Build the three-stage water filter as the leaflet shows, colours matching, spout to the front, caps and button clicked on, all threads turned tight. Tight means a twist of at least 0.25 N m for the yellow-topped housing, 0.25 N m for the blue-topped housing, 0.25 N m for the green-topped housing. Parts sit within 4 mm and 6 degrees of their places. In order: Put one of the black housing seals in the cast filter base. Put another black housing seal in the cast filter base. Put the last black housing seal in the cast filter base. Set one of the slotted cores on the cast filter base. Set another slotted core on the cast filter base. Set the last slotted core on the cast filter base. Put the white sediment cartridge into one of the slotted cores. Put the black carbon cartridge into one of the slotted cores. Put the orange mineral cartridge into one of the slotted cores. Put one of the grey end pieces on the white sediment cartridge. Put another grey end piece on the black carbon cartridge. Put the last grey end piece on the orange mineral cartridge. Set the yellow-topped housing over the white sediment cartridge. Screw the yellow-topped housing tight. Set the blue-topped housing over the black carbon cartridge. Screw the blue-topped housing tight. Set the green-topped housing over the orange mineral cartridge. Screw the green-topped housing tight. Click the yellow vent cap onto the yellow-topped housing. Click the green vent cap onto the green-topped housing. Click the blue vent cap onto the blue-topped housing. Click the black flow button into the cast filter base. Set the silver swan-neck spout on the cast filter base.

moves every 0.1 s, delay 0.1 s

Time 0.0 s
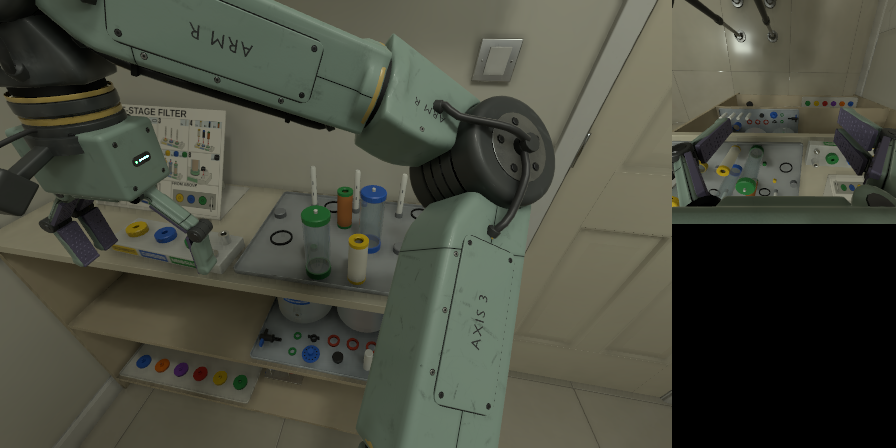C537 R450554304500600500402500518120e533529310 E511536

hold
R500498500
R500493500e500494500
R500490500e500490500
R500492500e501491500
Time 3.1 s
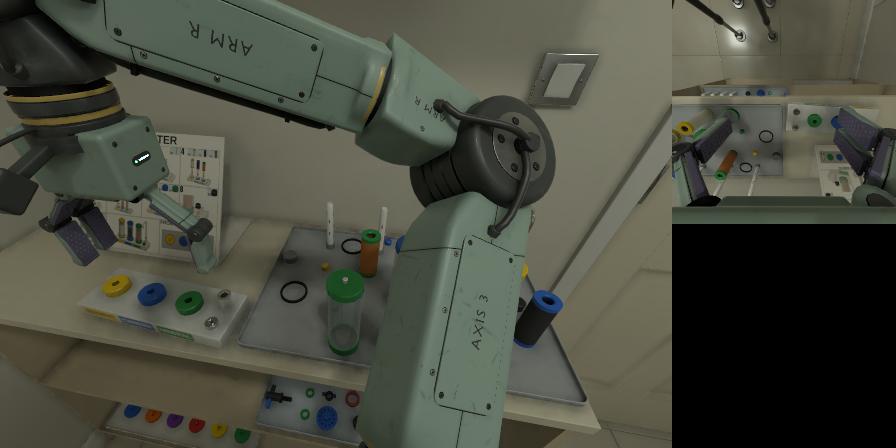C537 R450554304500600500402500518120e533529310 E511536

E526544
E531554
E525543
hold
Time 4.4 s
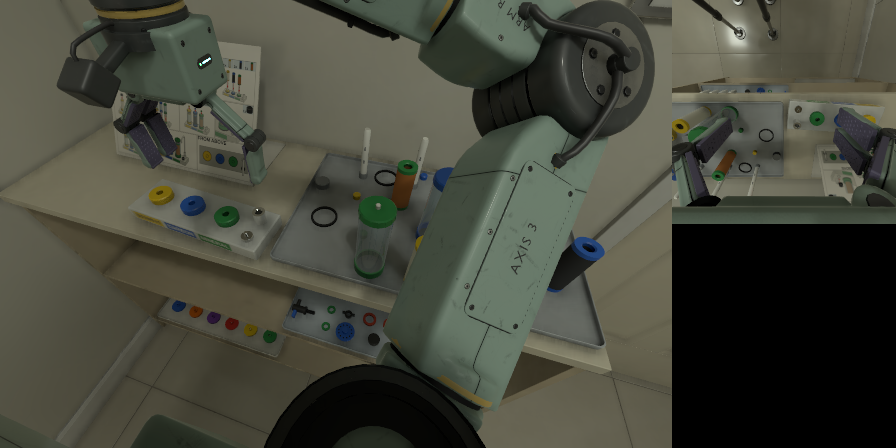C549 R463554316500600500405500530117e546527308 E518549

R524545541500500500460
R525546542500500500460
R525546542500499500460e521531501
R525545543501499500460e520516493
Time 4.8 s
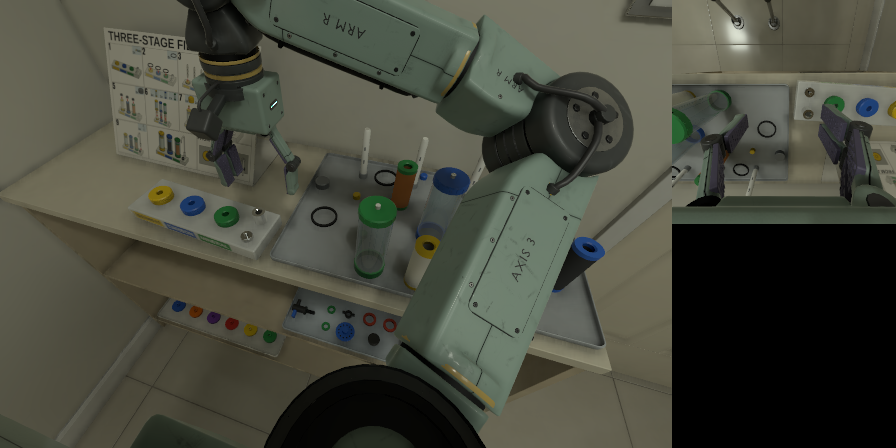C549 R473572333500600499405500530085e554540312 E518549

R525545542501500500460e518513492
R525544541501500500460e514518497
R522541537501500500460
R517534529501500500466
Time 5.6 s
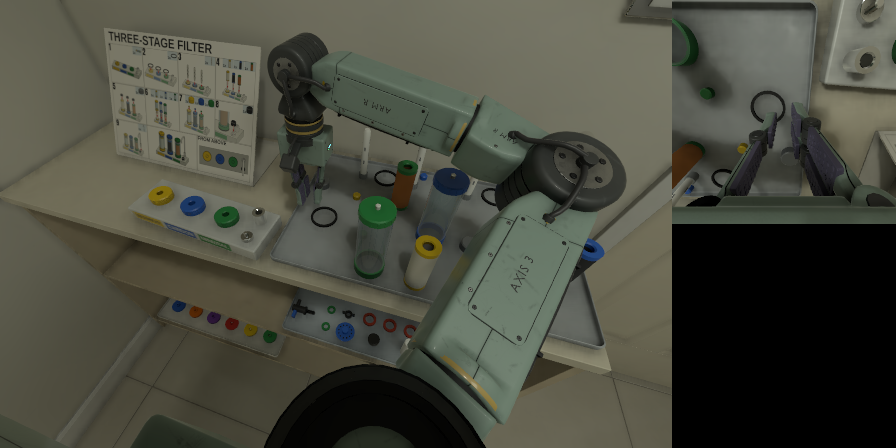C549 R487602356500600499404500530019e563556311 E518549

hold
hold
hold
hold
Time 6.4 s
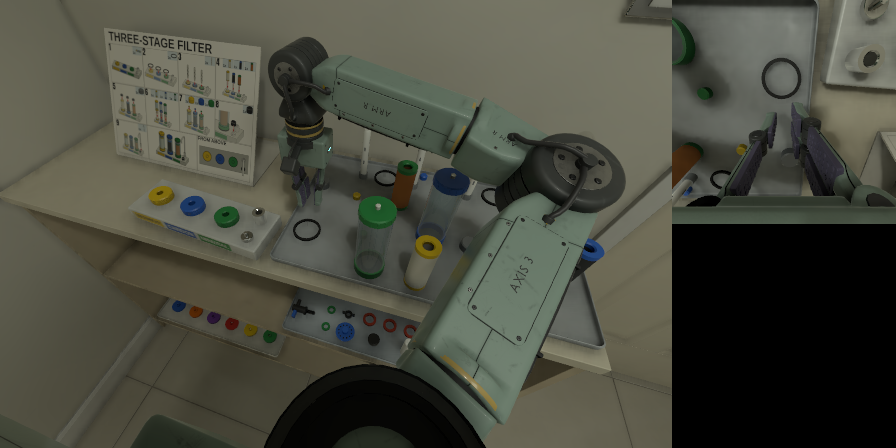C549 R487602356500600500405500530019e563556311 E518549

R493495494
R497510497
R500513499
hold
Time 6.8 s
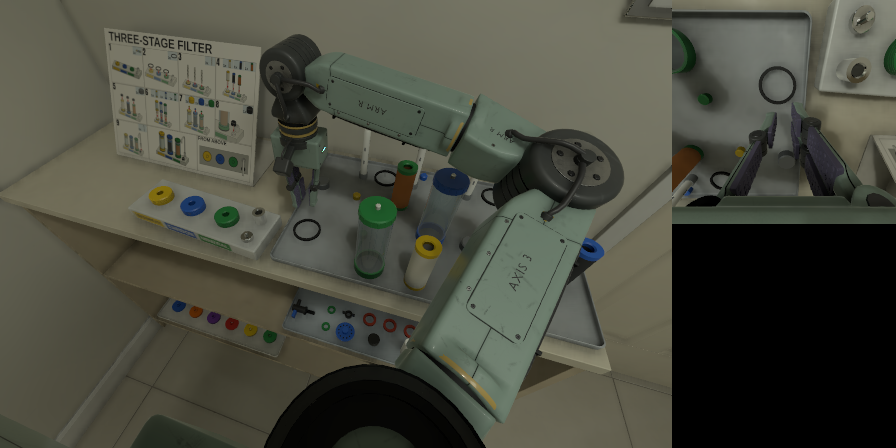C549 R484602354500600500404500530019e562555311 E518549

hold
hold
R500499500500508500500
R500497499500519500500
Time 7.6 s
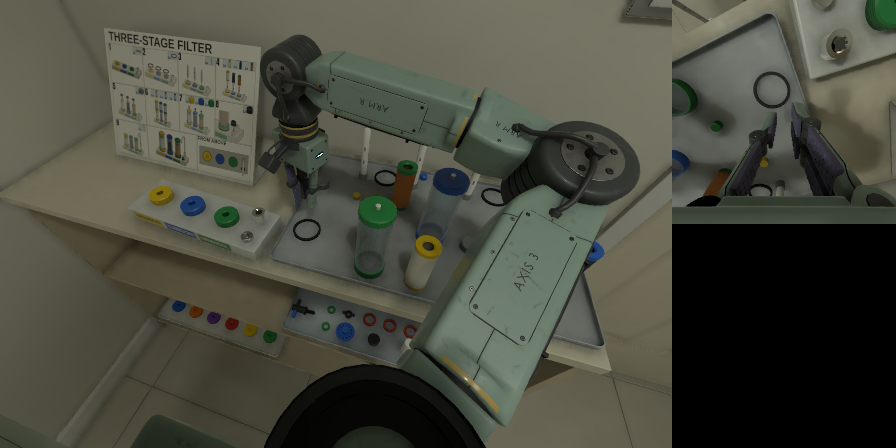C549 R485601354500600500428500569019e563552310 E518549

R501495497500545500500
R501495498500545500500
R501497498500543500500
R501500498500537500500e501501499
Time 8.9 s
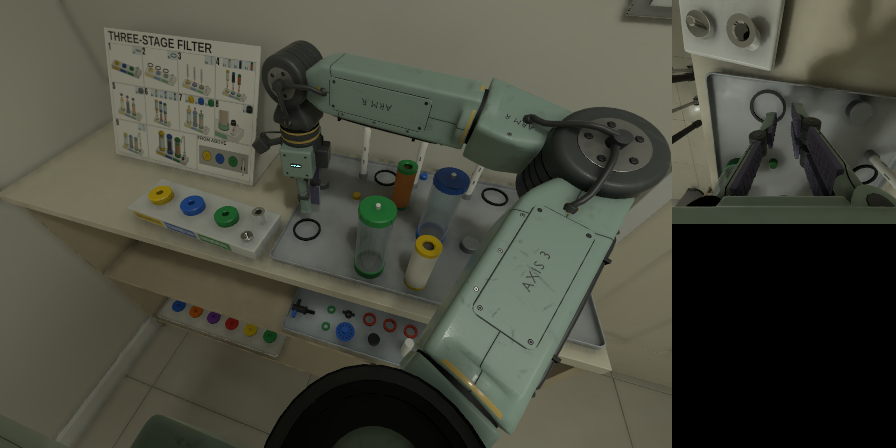C549 R485602352500600500517500599019e564547307 E518549

R500520501
R500521500
R500517500
R500514500
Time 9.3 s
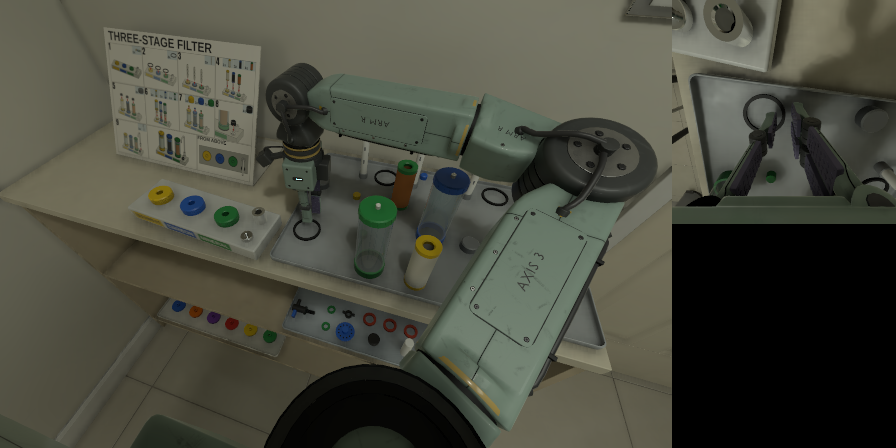C549 R485610352500600500517500599019e564550308 E518549

R500507500
hold
hold
R500500500500500500482
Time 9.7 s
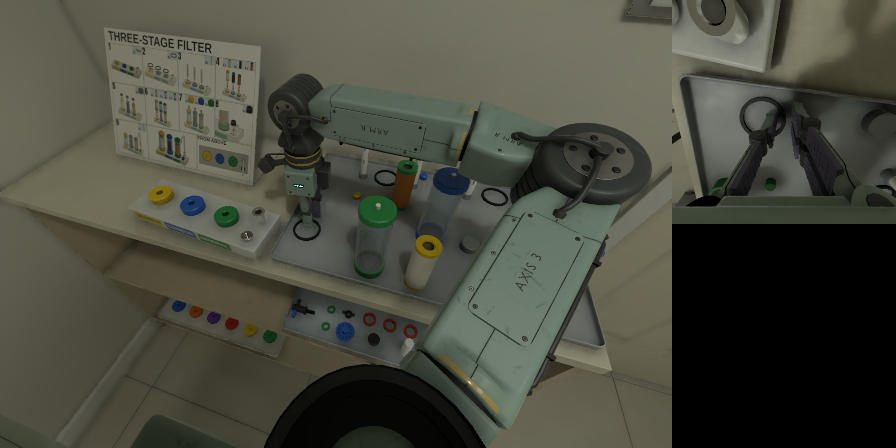C549 R485613352500600500517500599018e565552308 E518549

hold
hold
hold
hold
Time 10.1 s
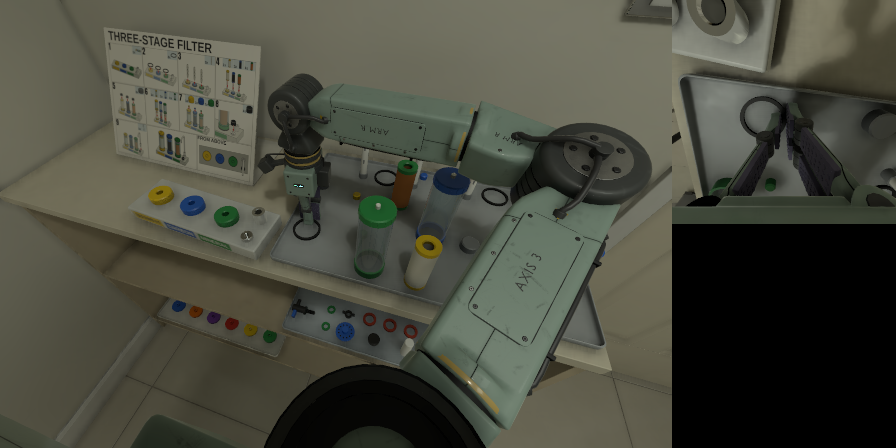C549 R485613352500600500517500599006e565552308 E518549

hold
hold
hold
R499489500
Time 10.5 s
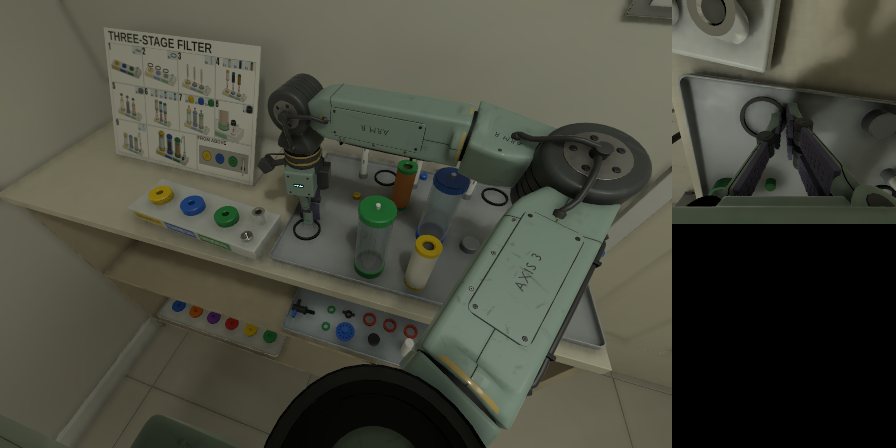C549 R485613352500600500517500599005e565552308 E518549

R496476501
R486463503
R474459505
R459462509500499500500
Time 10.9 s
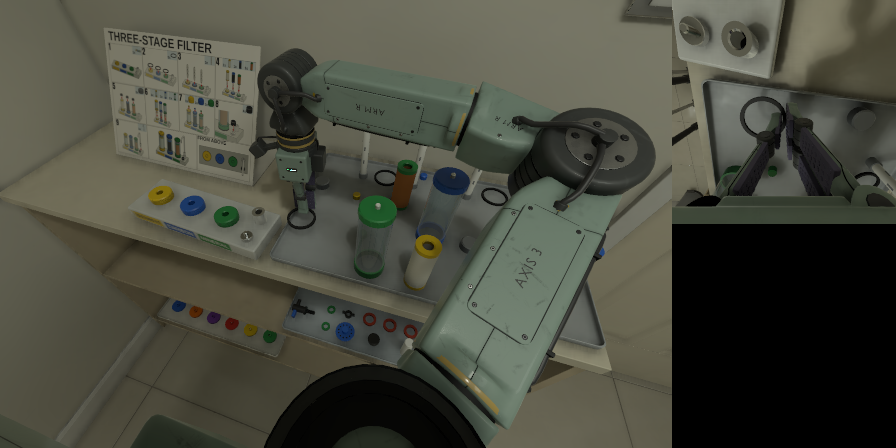C549 R482602353500600500517500599005e562548309 E518549

R448471511
R441483513500499500500
R437491514500499500500
R436495514
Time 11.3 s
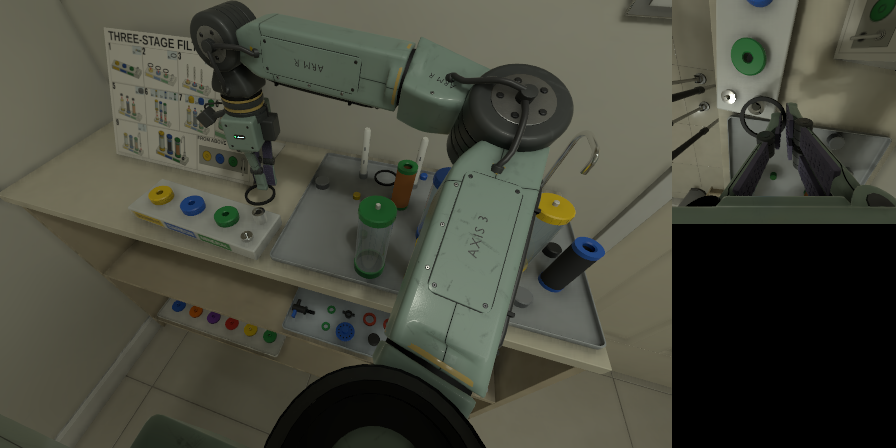C549 R461592357500600499515501599005e545541318 E518549

R435495514
R435496514501499501500
R437496513
R436497513501499501500
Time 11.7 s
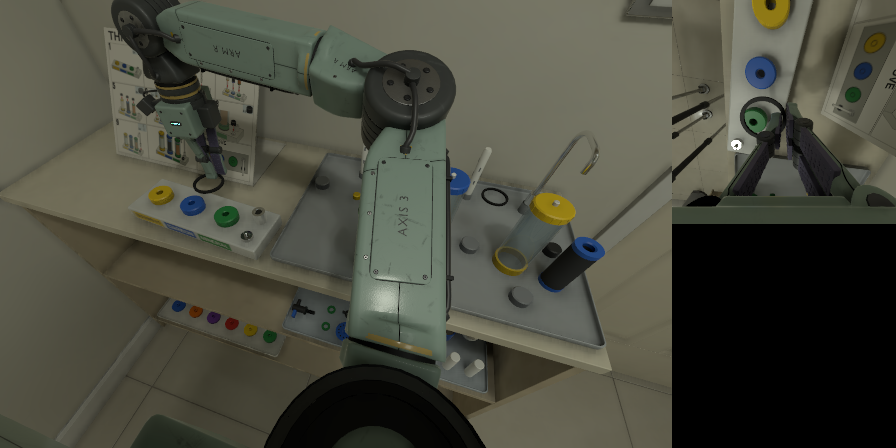C549 R434590363500600499514501599005e519541326 E518549

R437497514501499500500
R444499513
R455502510
R471507507
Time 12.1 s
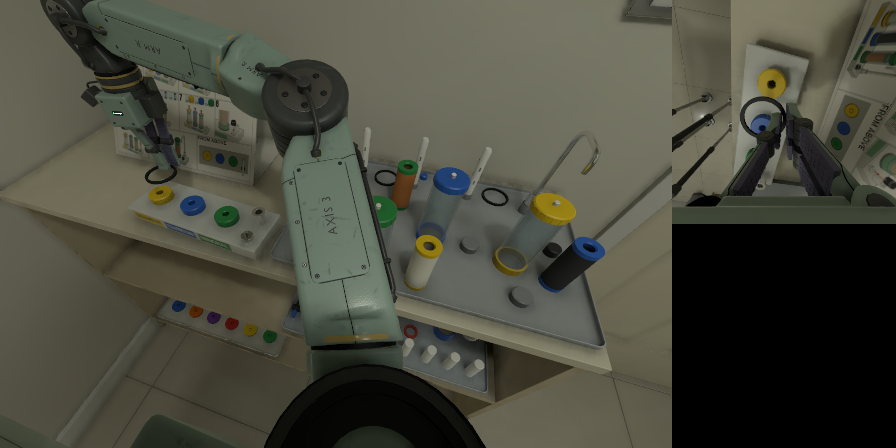C549 R413588367501600498513502599005e492544327 E518549

R484511505
R494509503
hold
hold
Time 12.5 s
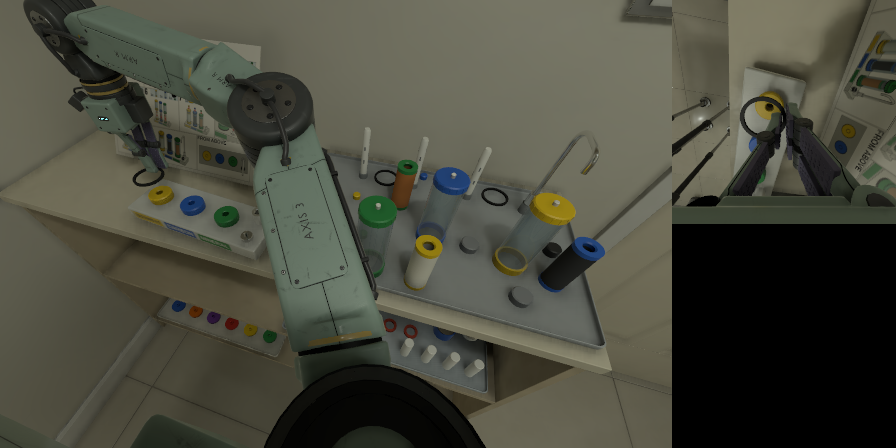C549 R404591369500600500513500599005e482546326 E518549

R500500501500499500500
hold
R500501500
R501502500
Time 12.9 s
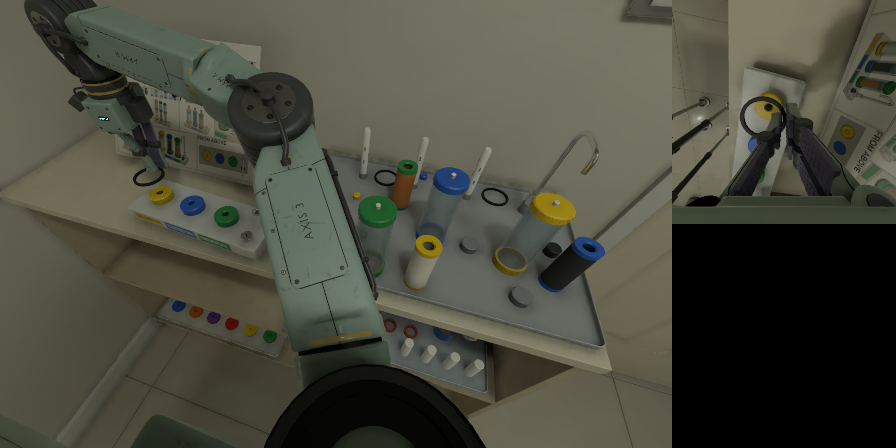C549 R404591369500600500512500599005e482546326 E518549

R501509500
R501517500
R500520500
R500517501
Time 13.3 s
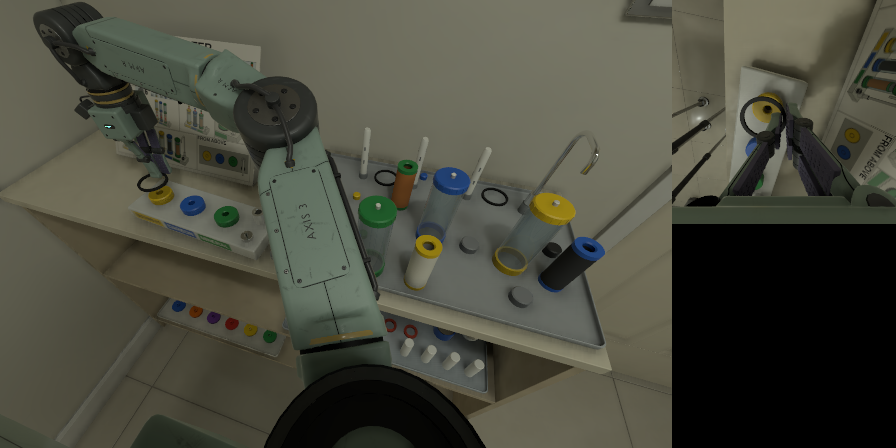C549 R405596369500600500512500599005e483548327 E518549

R500514500
R500512500
R500507500
hold
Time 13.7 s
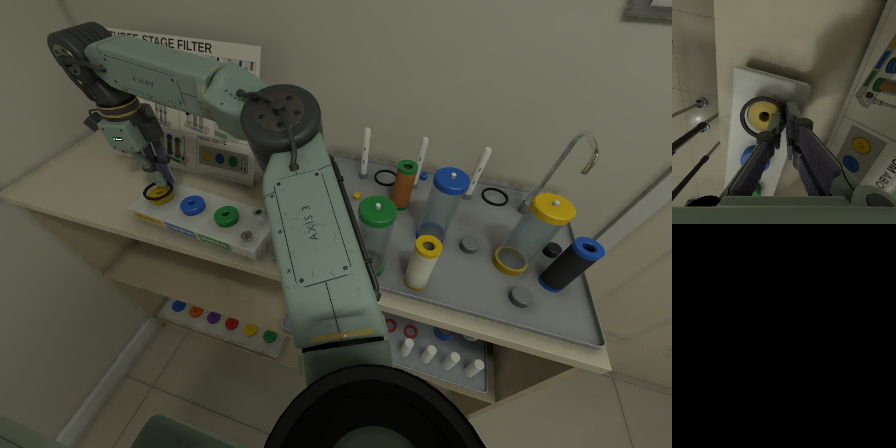C549 R404602369500600500512500599005e484551328 E518549

hold
hold
R500500500500500500510
hold
hold
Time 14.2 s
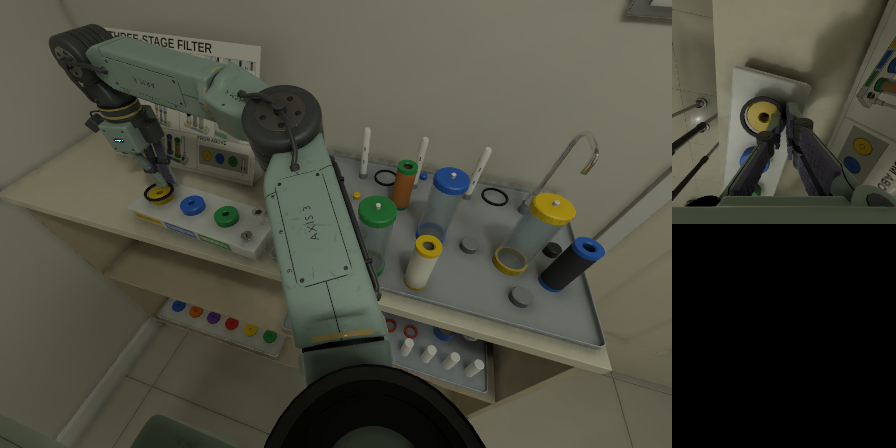C549 R404602369500600500512500599007e484551328 E518549

hold
hold
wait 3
R503489501
R507479502500499500500
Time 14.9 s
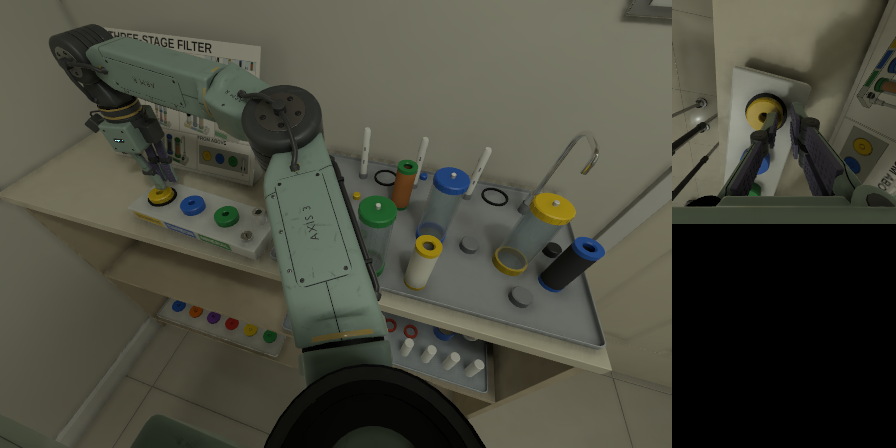C549 R405602369500600500512500599016e484551328 E518549

R519475504500497500500
R533481506500494500500
R549485510500491500500
R560486512500488500500
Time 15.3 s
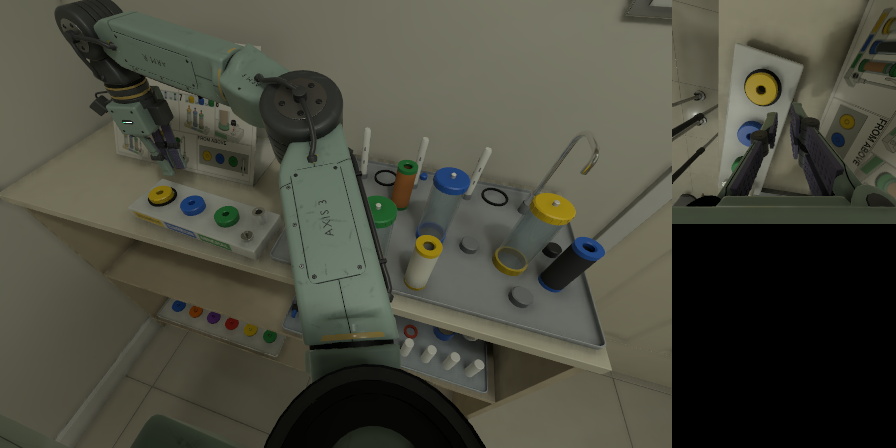C549 R412594371500600500508500600016e490547328 E518549

R564486512500488500500
R565486512500488500500
R565486512499487500500
R564487512499487500500
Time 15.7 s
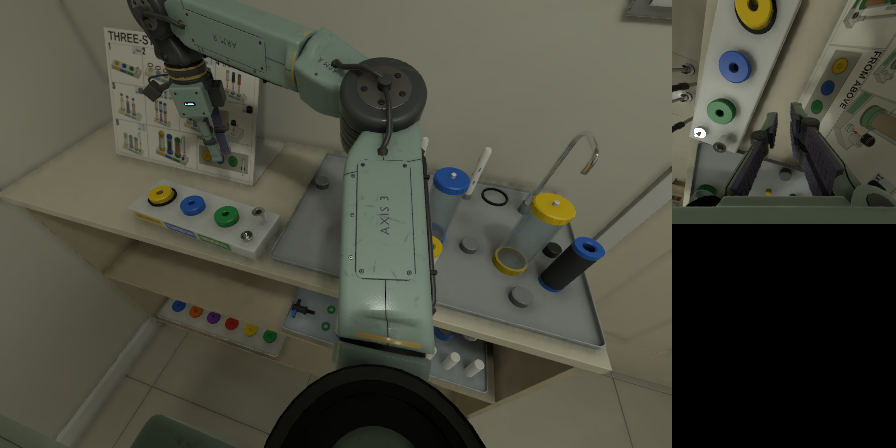C549 R440587376499600501490499599016e513543328 E518549

R566487513499488499500
R564487512499488499500
R564487512499488499500
R565487513500488500500
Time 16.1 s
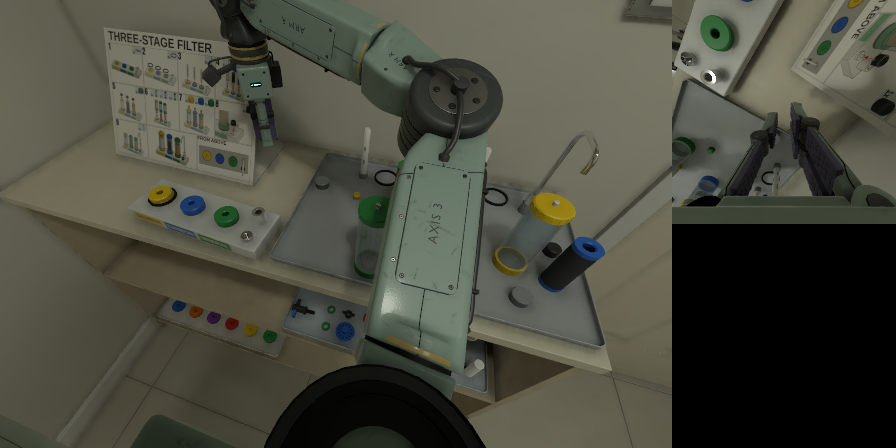C549 R467582381500600500472500596016e531542324 E518549

R564487513500488500500
R565487513500488499500
R565487513500487499500
R564487512500487499500
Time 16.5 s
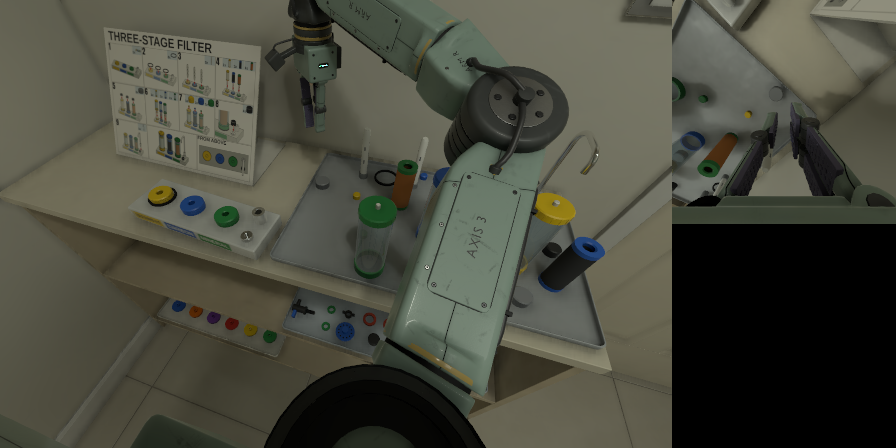C549 R493576387500600500456500590016e544542318 E518549

R565490512500488500500
R560495511500489500500
R551501510500490499500
R538509508500492499500
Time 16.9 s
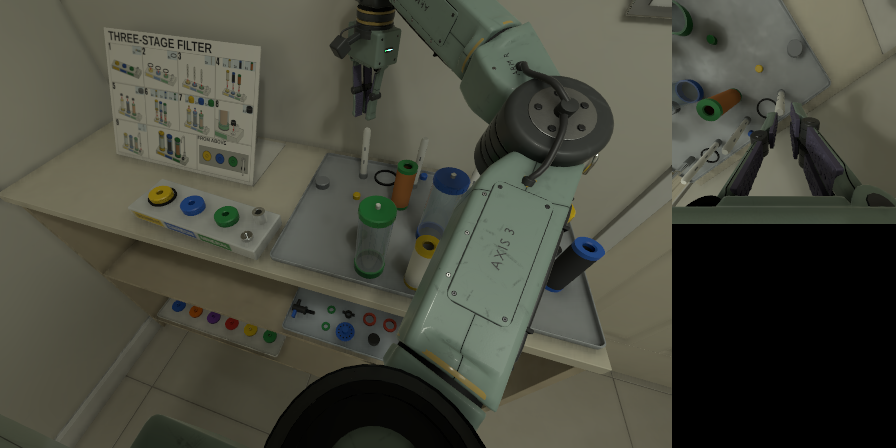C549 R518573391499600500442500581016e552542314 E518549

R522524505
R510539502500498499500
R503551501
R501556500
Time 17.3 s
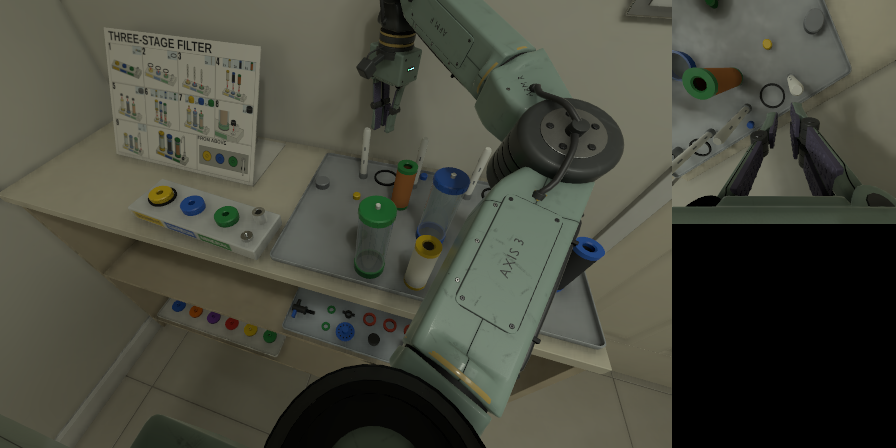C549 R527584393500600500437500577016e557547312 E518549

R499546500
R500533500
R499516500
hold
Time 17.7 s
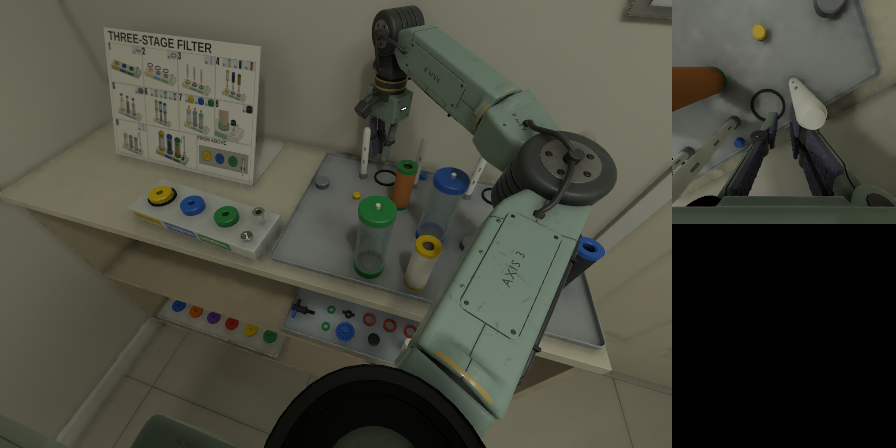C549 R527601393500600500437501577016e562556312 E518549

R500500500
hold
R500501500
R500508499
R500516499
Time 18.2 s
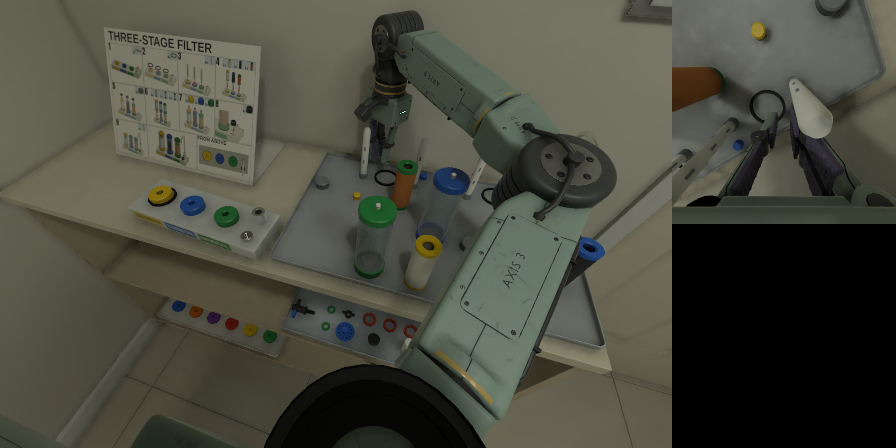C549 R527602393500600500437500577016e562557312 E518549

R500521499
R500522499
R500518499
R500514500
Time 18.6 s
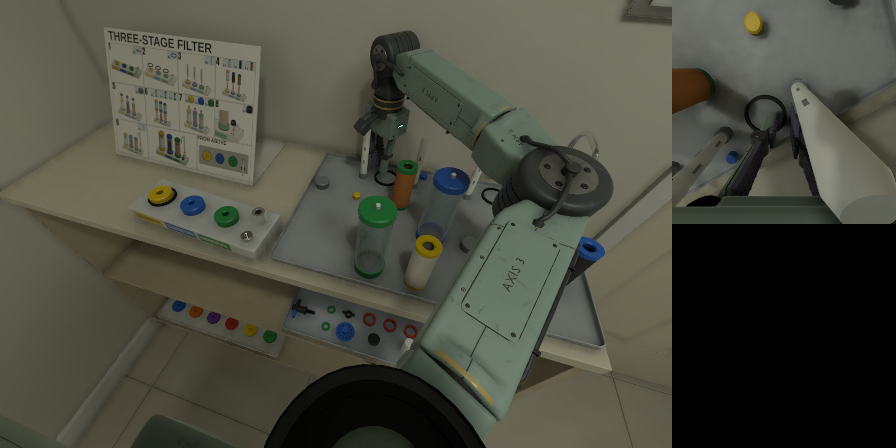C549 R527611393500600500437500578016e564561311 E518549

R500507501
R500503502
R500501502500500500492
R500501501500500500484
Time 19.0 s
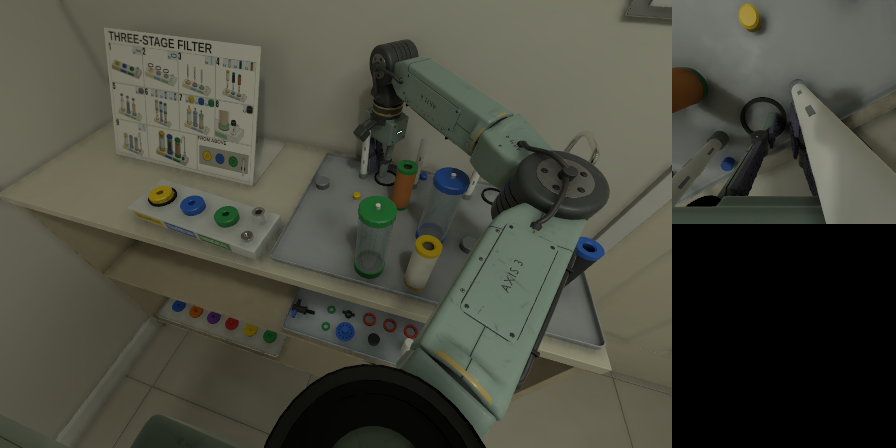C549 R527613393500600500437500577016e564562312 E518549

hold
hold
hold
hold
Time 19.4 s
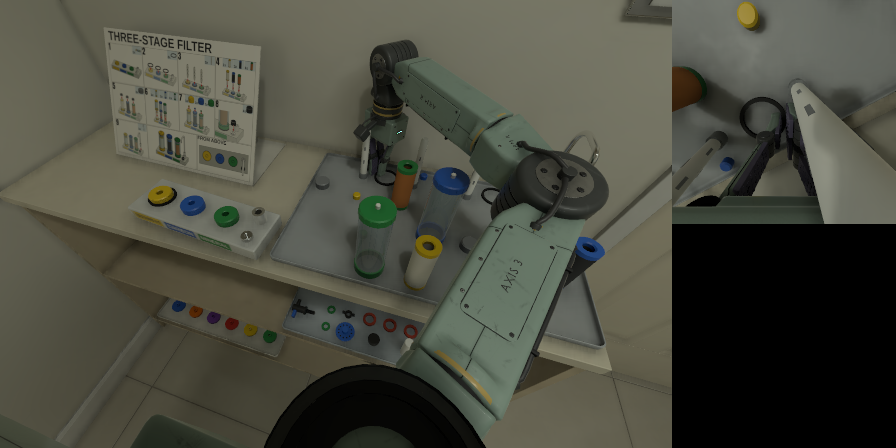C549 R527613393500600500437500577005e564562312 E518549

hold
hold
R500487500
R500471500
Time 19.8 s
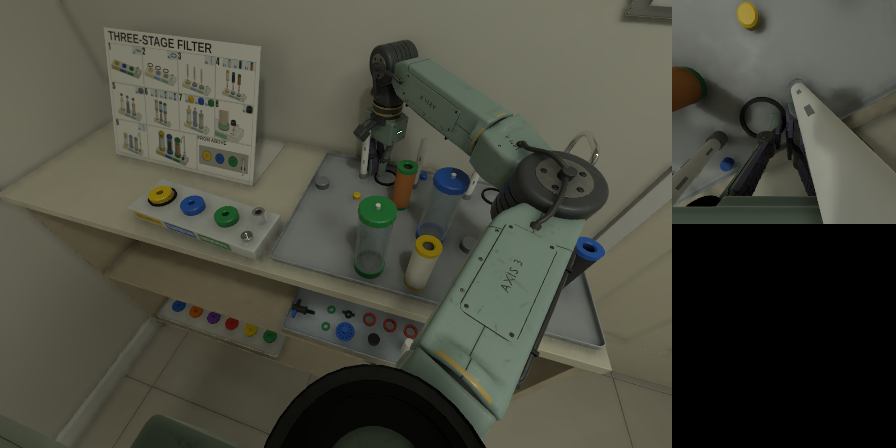C549 R527613393500600500437501577004e564562312 E518549

R500453500
R500442500
R499438500
R497439499
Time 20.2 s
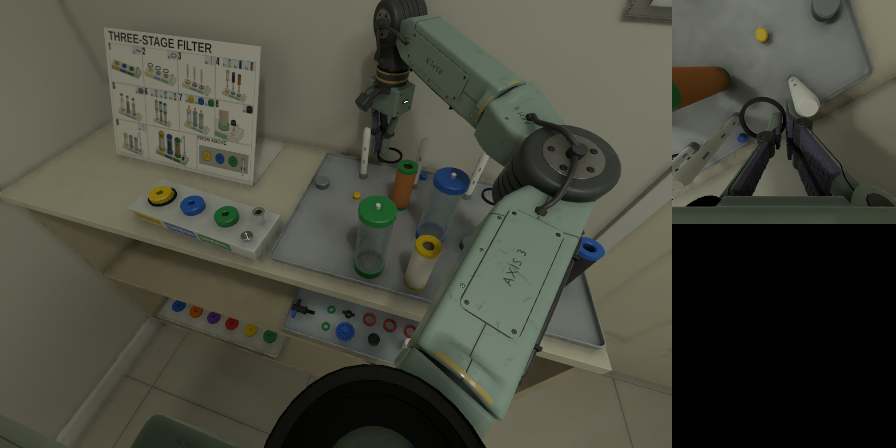C549 R527593393500600500437500577004e562554312 E518549

R490450497500501500500
R480463494
R464480490500502500500
R450493485500503500500
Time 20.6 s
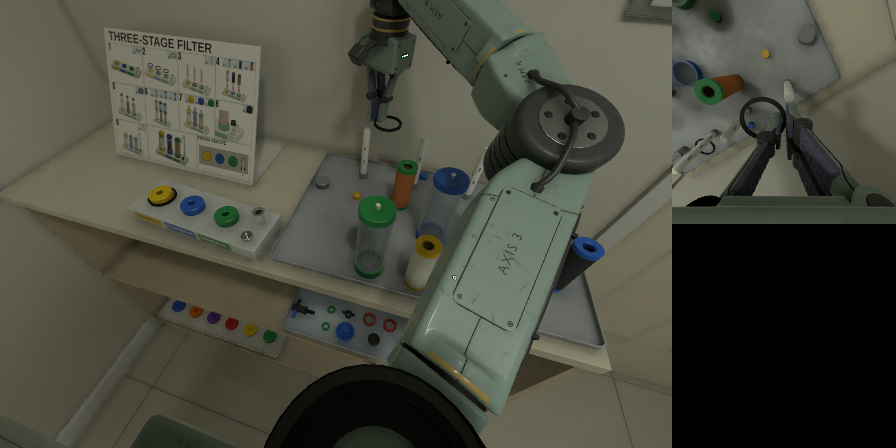C549 R521574391500600500438500578004e555544313 E518549

R440501482500504500500
R437505481499504500500
R436509481499504500500
R435511481500505501500
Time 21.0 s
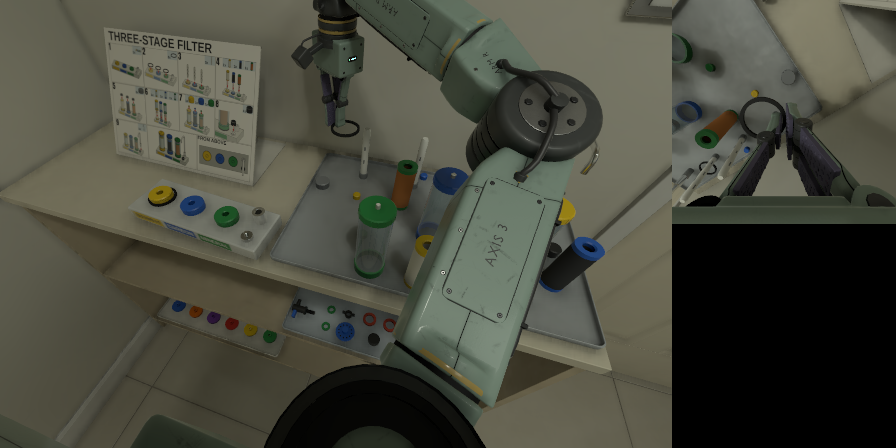C549 R500574385501600500441500581004e550542315 E518549

R435511481500505501500
R435510481500504501500
R436511481500504500500
R436511480500504500500
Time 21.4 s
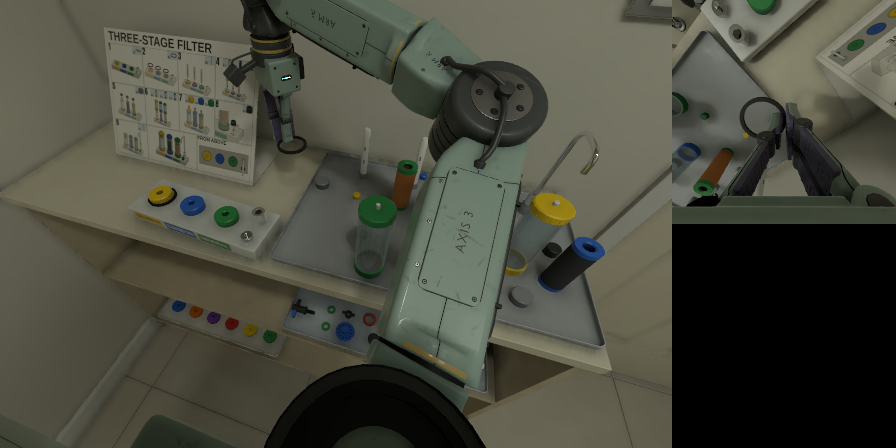C549 R471579376500600500447500585004e540541320 E518549

R437511481500504501500
R437510481500504501500
R435511480500504501500
R437511481500504500500
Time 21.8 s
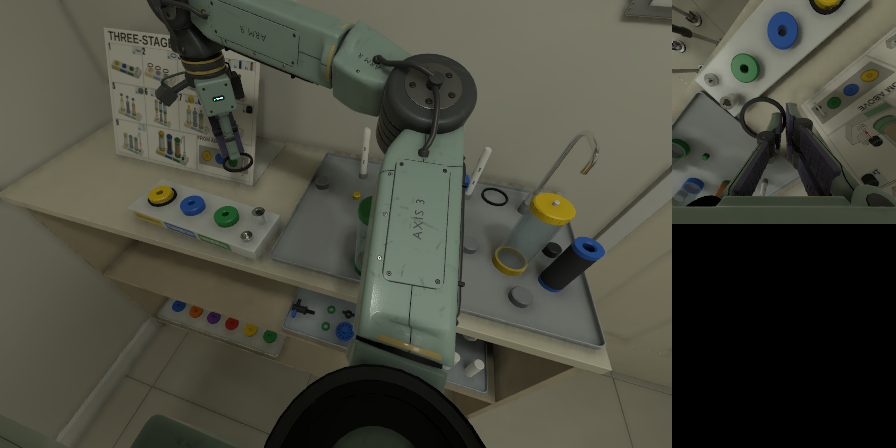C549 R444584368501600500452500588004e524541325 E518549

R446511484500503500500
R454512486500503501500
R469514491
R484514495
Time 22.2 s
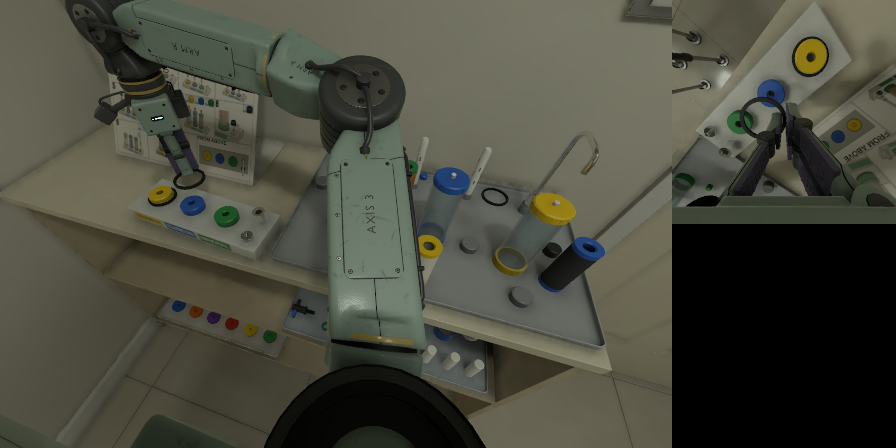C549 R423589361501600499457501590004e507543328 E518549

R494510499
hold
R500500500
hold
hold
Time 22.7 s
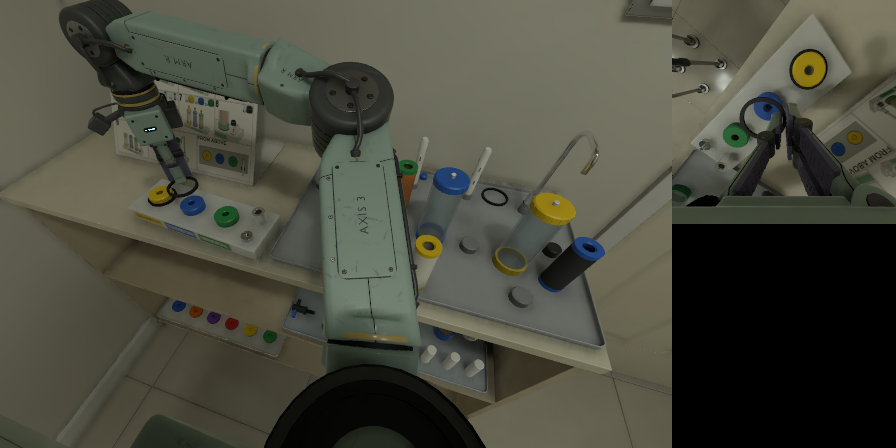C549 R421592361500600500457500590004e504545329 E518549

hold
R500509500
R501517500
R501521500
R500517500
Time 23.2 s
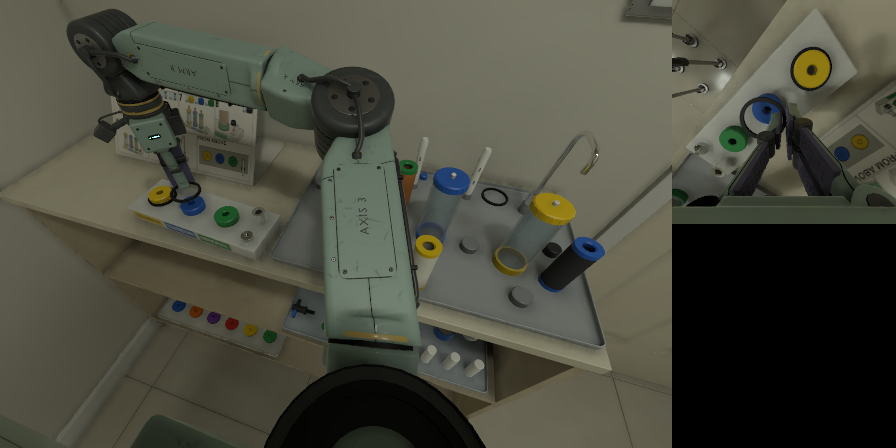C549 R421596361500600500457500590004e505546329 E518549

R500514500
R500512500
R500507500
hold
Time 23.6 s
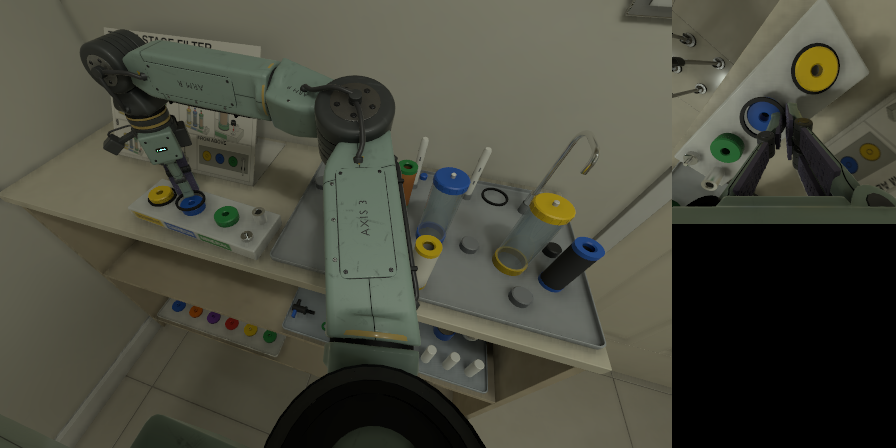C549 R421602361500600500457500590004e505549330 E518549

hold
R500500500500501500510
hold
hold
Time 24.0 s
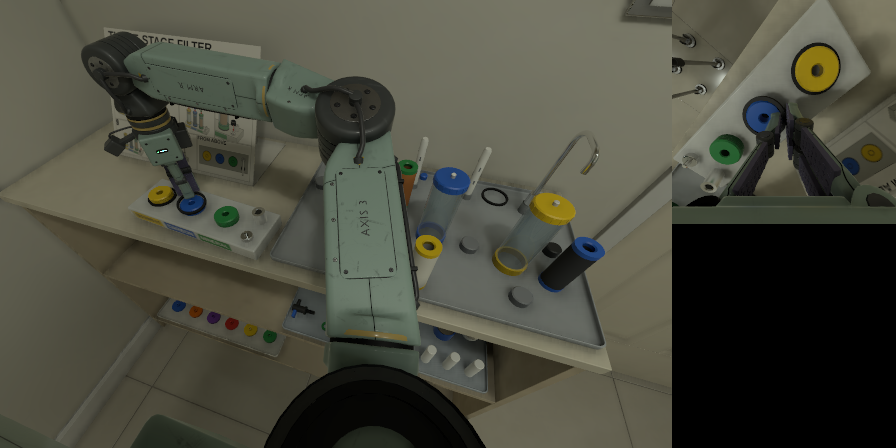C549 R421602361500600500457500590009e506549330 E518549

R500500500
hold
hold
R504487500500499500500
R510475501
